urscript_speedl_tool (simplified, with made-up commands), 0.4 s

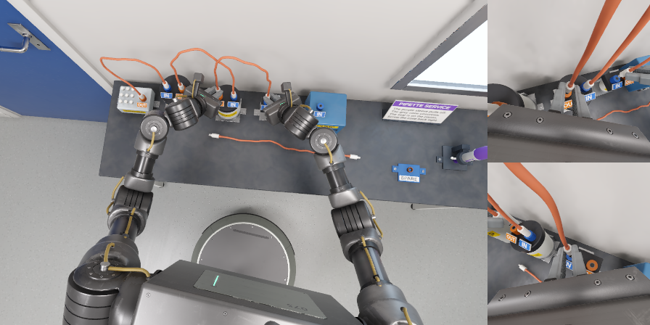R 84 1010 387, -36 69 62, 86 -1 51, 12. L -91 991 401, 38 70 60, 84 0 -54, 14. Base. Camera 1186, 0 99 17, 100 0 0

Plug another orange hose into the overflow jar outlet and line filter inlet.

right: speedl(in_tool([-0.001, -0.001, 0.001, 0.00, 0.00, 0.00]), a=5)
right: rq_move(254)
left: speedl(in_tool([-0.001, 0.000, 0.001, 0.00, 0.00, 0.00]), a=5)
left: rq_move(254)
set_base([0.000, 0.000, 0.000])
